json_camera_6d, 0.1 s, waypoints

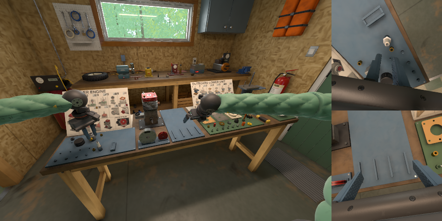R 171 56 684, -15 43 89, 97 -13 22, 106. L -397 132 591, 0 86 50, -50 44 -75, 24. Base. Camera 518, 0 -87 -50
{"right": {"position": [0.171, 0.056, 0.684], "rotation": [-0.207, -0.894, 0.397, 0.967, -0.127, 0.219], "gripper": 0.106}, "left": {"position": [-0.397, 0.132, 0.591], "rotation": [0.864, 0.253, -0.435, -0.504, 0.435, -0.746], "gripper": 0.024}, "base": [0.000, 0.000, 0.000]}

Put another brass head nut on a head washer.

{"right": {"position": [0.171, 0.056, 0.685], "rotation": [-0.206, -0.887, 0.412, 0.967, -0.122, 0.221], "gripper": 0.105}, "left": {"position": [-0.410, 0.179, 0.604], "rotation": [0.895, 0.224, -0.385, -0.446, 0.450, -0.774], "gripper": 0.024}, "base": [0.000, 0.000, 0.000]}
